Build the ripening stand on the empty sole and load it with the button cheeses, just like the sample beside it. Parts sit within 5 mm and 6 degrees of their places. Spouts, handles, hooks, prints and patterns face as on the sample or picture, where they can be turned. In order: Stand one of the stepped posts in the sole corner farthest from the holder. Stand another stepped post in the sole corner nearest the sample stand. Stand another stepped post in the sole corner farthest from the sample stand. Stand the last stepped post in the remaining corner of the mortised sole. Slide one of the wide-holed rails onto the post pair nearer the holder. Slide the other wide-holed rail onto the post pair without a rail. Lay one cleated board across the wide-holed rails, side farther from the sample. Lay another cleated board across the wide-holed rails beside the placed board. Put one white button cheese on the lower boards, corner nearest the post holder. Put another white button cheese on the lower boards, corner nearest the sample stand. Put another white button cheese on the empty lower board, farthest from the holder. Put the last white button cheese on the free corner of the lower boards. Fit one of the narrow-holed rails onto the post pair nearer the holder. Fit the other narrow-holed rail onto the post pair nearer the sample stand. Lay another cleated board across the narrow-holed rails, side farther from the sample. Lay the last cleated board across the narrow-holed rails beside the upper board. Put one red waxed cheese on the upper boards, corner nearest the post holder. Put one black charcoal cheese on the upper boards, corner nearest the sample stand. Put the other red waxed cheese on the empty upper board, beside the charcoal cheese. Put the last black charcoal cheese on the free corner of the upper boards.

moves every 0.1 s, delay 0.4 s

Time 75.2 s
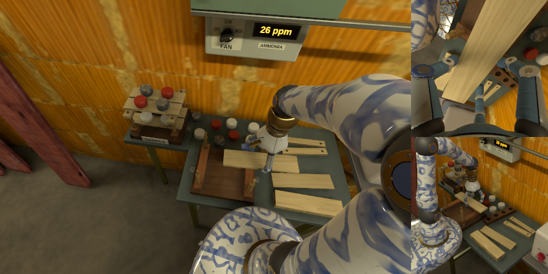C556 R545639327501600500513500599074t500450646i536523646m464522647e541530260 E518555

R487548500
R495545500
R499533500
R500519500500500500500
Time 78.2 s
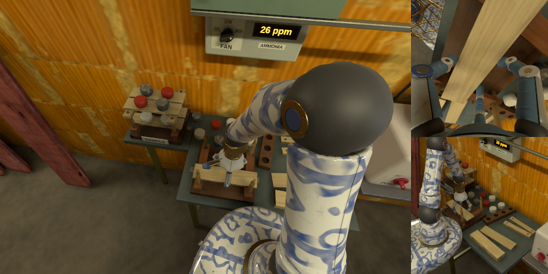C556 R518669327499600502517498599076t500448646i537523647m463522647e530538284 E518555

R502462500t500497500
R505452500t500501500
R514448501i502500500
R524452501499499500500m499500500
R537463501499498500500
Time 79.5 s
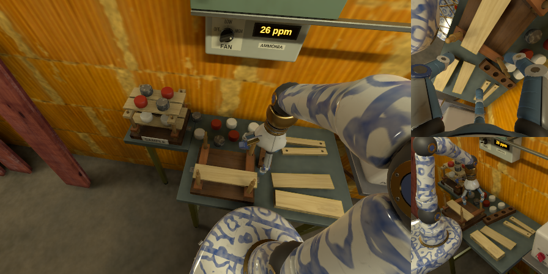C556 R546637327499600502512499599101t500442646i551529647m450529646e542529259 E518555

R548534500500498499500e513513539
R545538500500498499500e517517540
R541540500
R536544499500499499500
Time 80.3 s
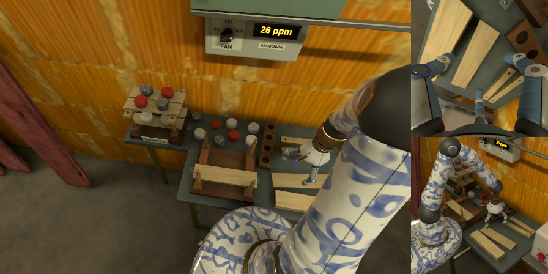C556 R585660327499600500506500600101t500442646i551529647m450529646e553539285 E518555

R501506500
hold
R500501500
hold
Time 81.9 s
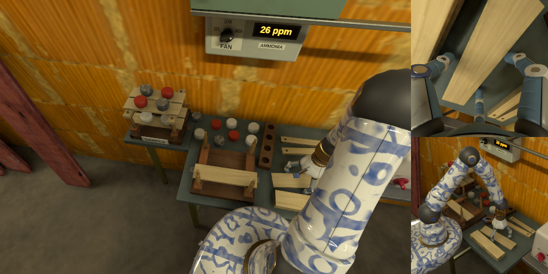C556 R595683327500600500504500600101t500442646i551529647m450529646e565551299 E518555

Rt500511500i490495500m511494500
Rt500507500i491495500m505498500
Rt500493500i496497500m499500500
Rt500499500i500499500m501499500
Rt500506499i497497499m506496499
Rt500509500i494496499m508495499
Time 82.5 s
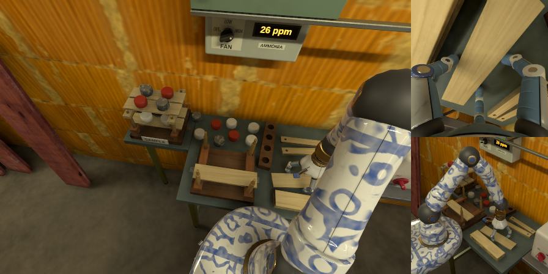C556 R595683327500600500504500600083t500450646i543525647m458525647e566551299 E518555

hold
Rt500508500i494495499m505495500
R500495500t500508499i496495499m503495500
R500486500i497495499
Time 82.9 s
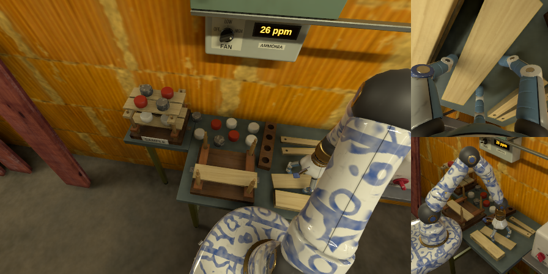C556 R595683327500600500504500600082t500448647i540524647m459524647e565551299 E518555

R497475501i498495499m502495499
R492464502
R484457504500501500500
R476454505i499494500m501494500
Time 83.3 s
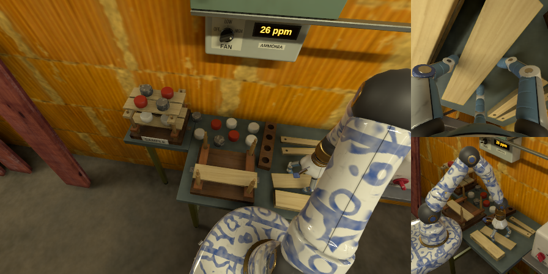C556 R595683327500600500504500600074t500450647i536523646m464523646e565550298 E518555

R469456507499502500500
R464459509499502500500
R460462510500502500500
R457464509500502500500
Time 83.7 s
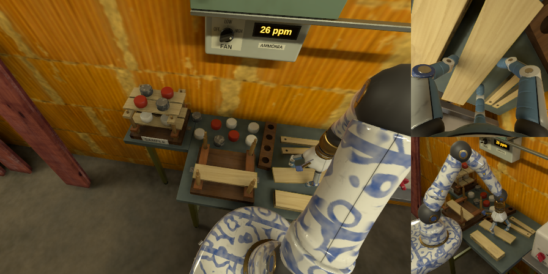C556 R592668328500600501505499600074t500450647i536523646m464523646e557542290 E518555

R455467510499502500500
R454470511499502501500i500494499m500495499
R452474511500502501500
R450477511500502501500
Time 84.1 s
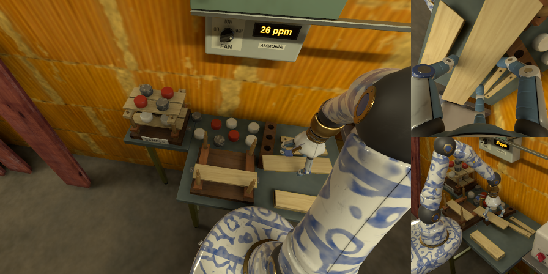C556 R579653330500600500507500600074t500450647i536522646m464523647e547535278 E518555

R448483511500503501500
R448489512500503501500
R448498512500503500500
R449509511500502500500
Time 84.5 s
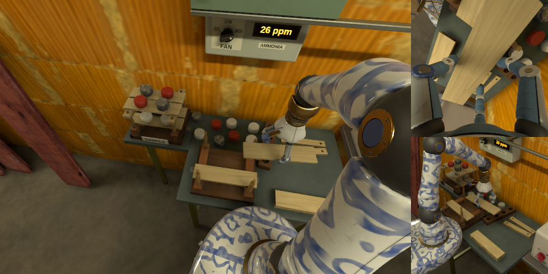C556 R557638336501600500511500599074t500450647i536522646m464522646e542531269 E518555

R455524510500502501500
R466538507
R479547505500501501500
R490550502e484514529
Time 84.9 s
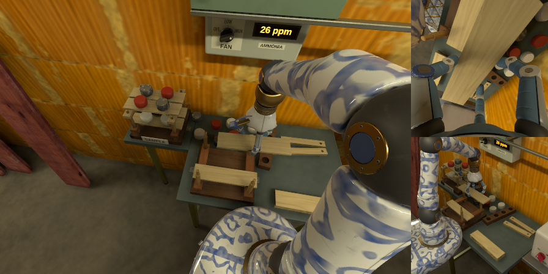C556 R535633341501600500515500599074t500450647i536522646m464522646e537532269 E518555

R497544500
R500531500
R501518499
R501508499
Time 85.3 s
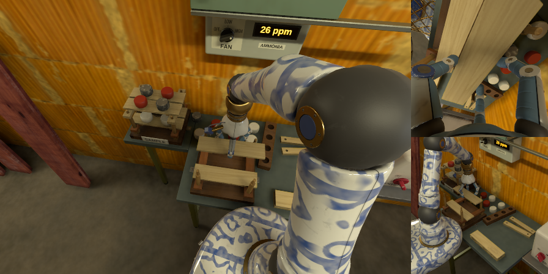C556 R521644344501600500517500599074t500450647i537522646m464522646e531536280 E518555

R501502500
hold
hold
hold
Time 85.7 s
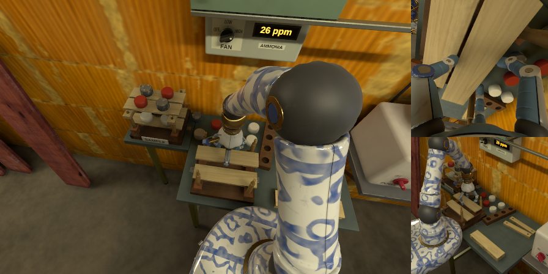C556 R519662344500600500517500598074t500450647i537522646m464522646e527541289 E518555

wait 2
R501503503500501500500
R501507506499501500500
R501509505
R501510502
R501509500
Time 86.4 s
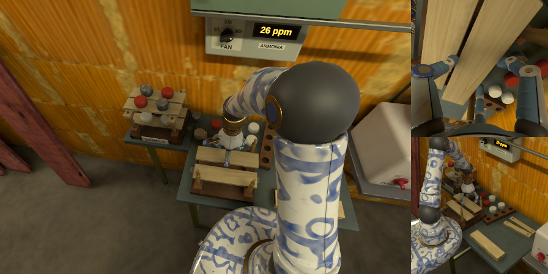C556 R519662344500600500517500598074t500450647i537522646m464522646e527541289 E518555

R500508500
R500506500
R500504499
hold
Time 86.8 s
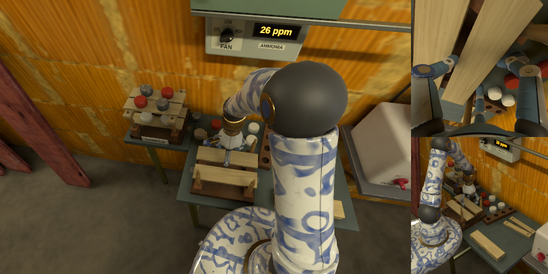C556 R519666346500600499518501598074t500450647i536522646m464522646e526543293 E518555

hold
hold
Rt500504500i500498500m500497500
R500500500t500501500i500500501m500500501
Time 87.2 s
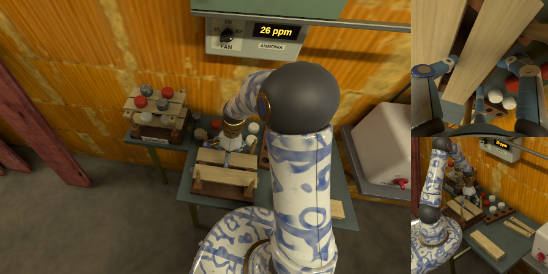C556 R519669346500600499518501598074t500450647i536522646m464522646e526545294 E518555

Rt500499500i501500500m499500500
Rt500498500i502500500m498501500
R500500501499500500500t500498500i503501500m497501500
R500499502497500501500t500497500i503501500m497501500
R500498502493500502500t500497500i503501500m497501500
R501497502489500502500
R501497502487500502500t500499500i503501500m497501500
R500498501487500502500t500502500i504502500m496502500
R499499498492500502500t500503500
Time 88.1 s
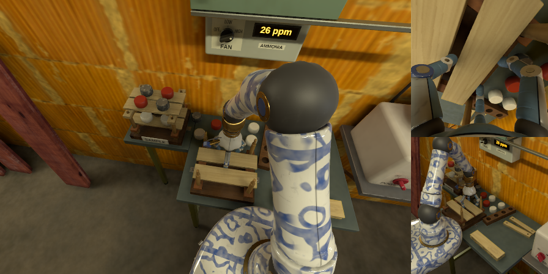C556 R519669347500600497518503598080t500446647i539523646m461524646e526545295 E518555

R499499495497500501500t500503500m497501500
R499499494
R499500496
R500500498
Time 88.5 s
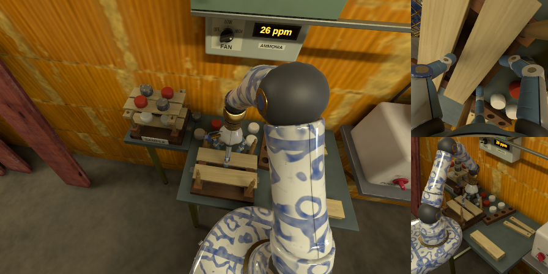C556 R520668347497598482518518597085t500445647i541524646m459525646e528550302 E518555

R501499500
R501496502503500499500
R501492503505500499500
R501484503504500499500
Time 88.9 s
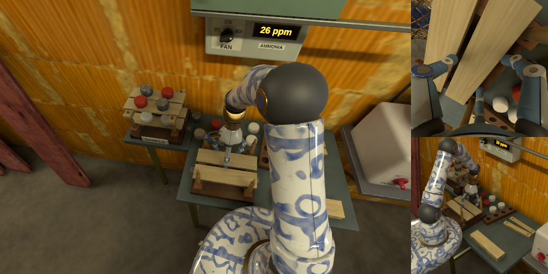C556 R519667345496597477518523596087t500448647i544526646m456526646e528550302 E518555

R503477504502500500500
R509468509502500500500
R517461515503499500500
R524460520503498499500
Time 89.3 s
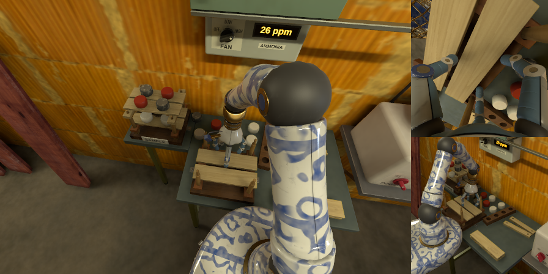C556 R519666345496598480518521596087t500448647i544526646m455526646e528548299 E518555

R528463524504498499500
R532469529505498499500
R535476530506498499500
R535489530506498499500
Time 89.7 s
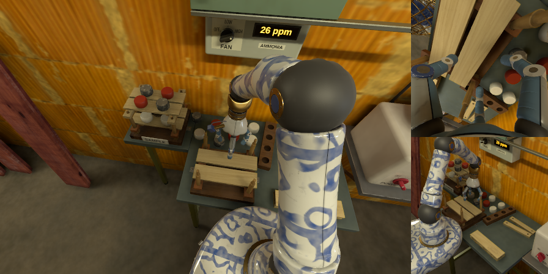C556 R523653349497599485517515597087t500448647i544526646m455526646e531543294 E518555

R532503528505498499500
R527522524505499499500
R522537518504499499500
R515546512503499499500
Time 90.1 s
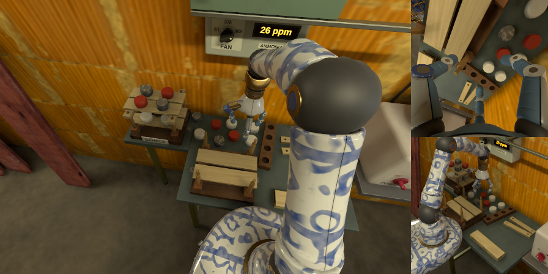C556 R537639361499600492515508599087t500448647i544526646m455526646e536542293 E518555

R508551507
R504552503
R501548500
R499536499501500500500
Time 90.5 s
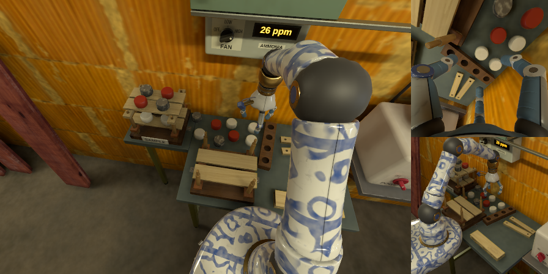C556 R549647371500600498513502599087t500448647i544526646m455526646e540548301 E518555

R499523499
R500511499
R500505500
hold
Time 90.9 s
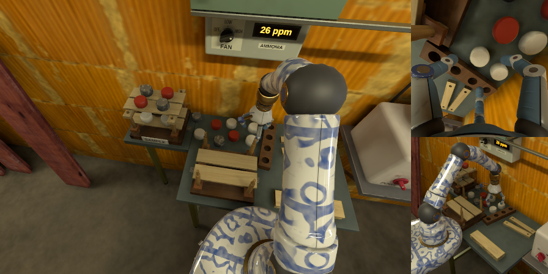C556 R551666373500600499512501599087t500448647i544526646m455526646e541557310 E518555

hold
hold
hold
hold
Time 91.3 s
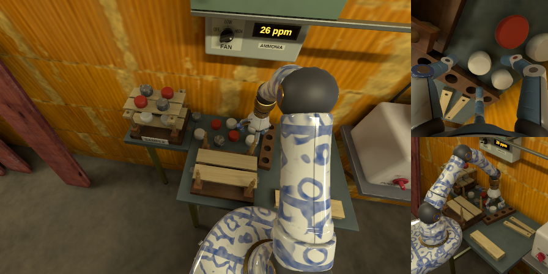C556 R551675373500600500512500599087t500448647i544526646m455526646e541559313 E518555

R500501499t500505500i496497500m504497500
R500502499
R500502500t500505500i496497500m504497500
R500502500t500505500i496497500m504498500
Rt500505500i496498500m504498500
R500502500t500505500i496498500m504498500
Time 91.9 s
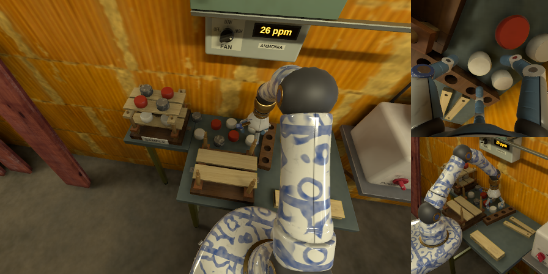C556 R551675373500600500512500599083t500450647i542525646m457525646e541560313 E518555

R500507500t500505500i496498500m504498500
R500512500t500505500i496498500m504498500
R500514500t500505500i496498500m504498500
R500514499t500505500i496498500m504498500
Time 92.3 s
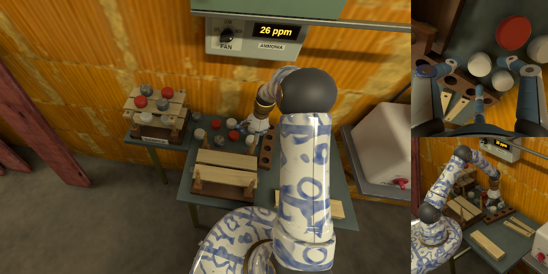C556 R551676373500600500512500599072t500457647i538522646m462522646e541560313 E518555

R500509499t500505500i496498500m504498500
Rt500505500i496498500m504498500
R500500500t500505500i496498500m504498500
Rt500505500i496498500m504498500
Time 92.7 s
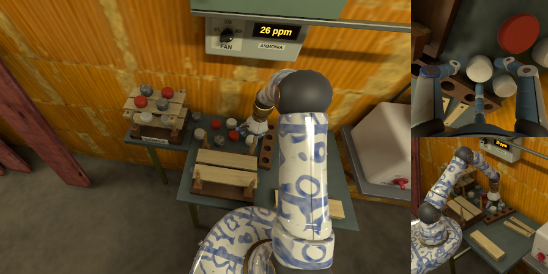C556 R551681373500600499512501599061t500463647i533519646m466520646e542562315 E518555

Rt500501500i501500500m504497500
Rt500503499i497498499m502498499
Rt500505498i494496498m505497498
hold
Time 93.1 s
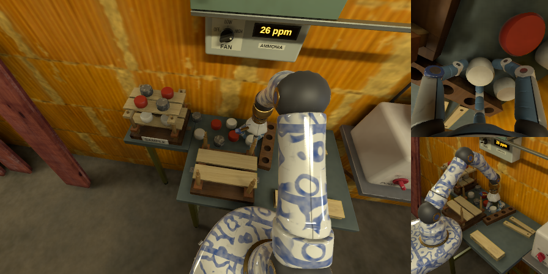C556 R551683373500600500512500599052t500468647i530518646m470518646e542564316 E518555

Rm505497499
R500498500t500505499
R500491500
R500481500e496490492
R500468500e496483486
R500458500e497479482
R500451500
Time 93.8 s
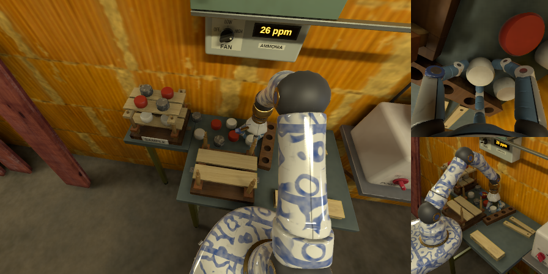C556 R551682373500600500512500599049t500470647i529517646m471517646e542564316 E518555

R500448499
R497448495500501500500
R493451490500503500500
R487456479500506500500
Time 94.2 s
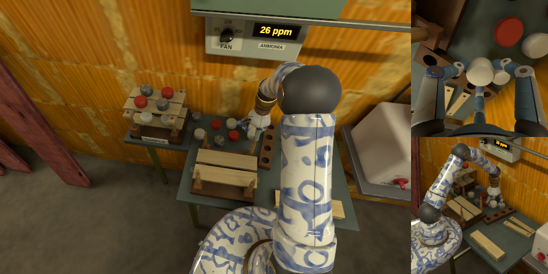C556 R551668373500600500512500599049t500470647i529517646m471517646e540557310 E518555

R482462469499508500500
R478470462499510500500
R475480459499511500500
R474493457499511500500
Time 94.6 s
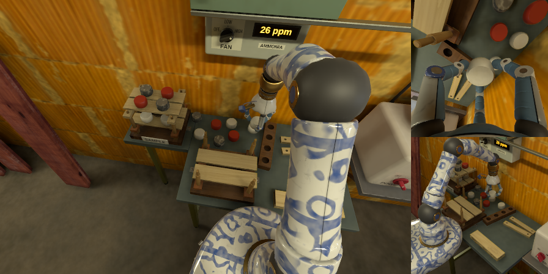C556 R549648371500600501514499599049t500470647i529517646m471517646e539547300 E518555

R474505457499511500500
R479521464499510500500
R484534473499507500500
R491544485499504500500
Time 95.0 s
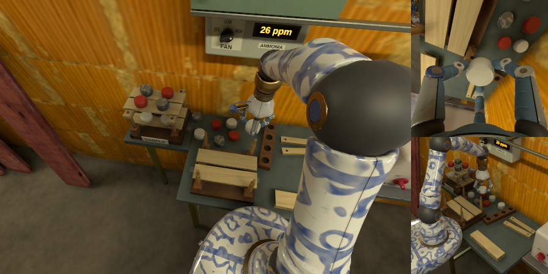C556 R539635353500600501530499596049t500470647i529517646m471517646e537537283 E518555

R497547493
R500540498500501501500
R500529499
R500518499
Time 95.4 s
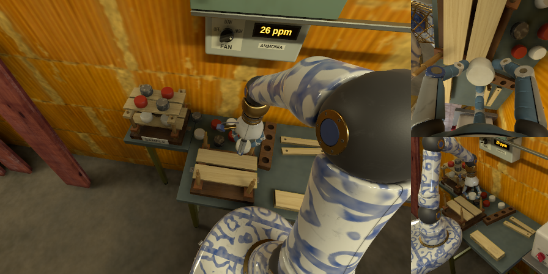C556 R531646340501600500541500591049t500470647i529517646m471517646e535534275 E518555

R500511500
R500506500
hold
hold
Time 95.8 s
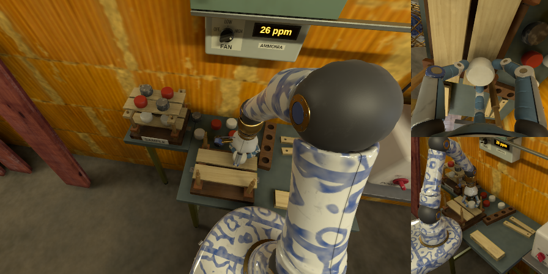C556 R530661339500600500542500591049t500470647i529517646m471517646e532538284 E518555

hold
hold
hold
hold
R500502500t500502499i497498499m503498499
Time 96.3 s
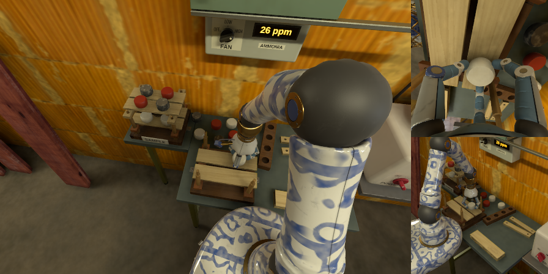C556 R530664339500600500542500591049t500470647i529517646m471517646e532539287 E518555

Rt500501500i499500500m501500500
Rt500499500i501500500m499501500
Rt500498500i502501500m498501500
R500499500t500497500i502501500m498501500
R500497500t500497500i502501500m498501500
R501488500t500490500i507504500m493504500
R500477500m494503500
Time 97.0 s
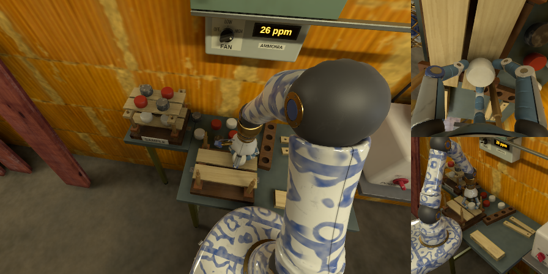C556 R530664339500600500542500591051t500469647i530518646m470518647e532539287 E518555

R500463500t500493500i504502500
R500454501
R500453506
R500459512
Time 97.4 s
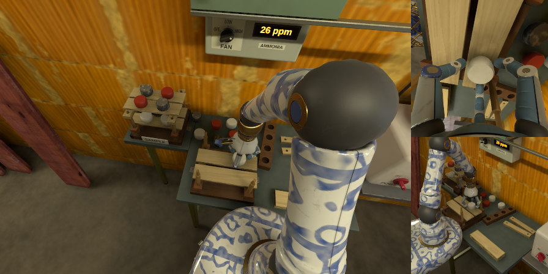C556 R530661339500600500542500591063t500461647i535521646m466520647e532538285 E518555

R499473523499501500500
R499489534500502500500
R500507543500502500500
R500521546500502500500
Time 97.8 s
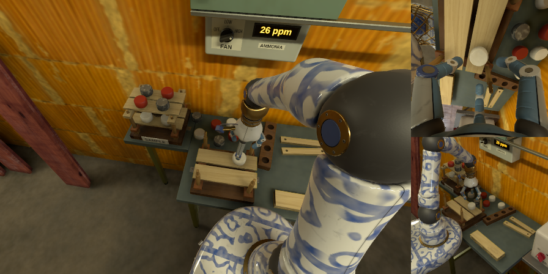C556 R530642340500600501542500591070t500457647i537522646m463521646e535533275 E518555

R500530546500503500500
R500535544e489530544
R500538542501502500500e491533542
R499539541502502500500
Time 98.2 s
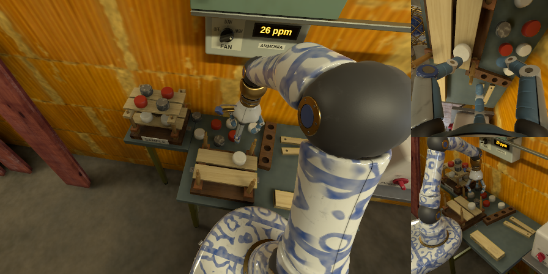C556 R530640355500600500544500590070t500457647i537522646m463522646e534536282 E518555

R499539540502502500500
R500539541501502500500
R500536541501502500500
R500531539501502500500
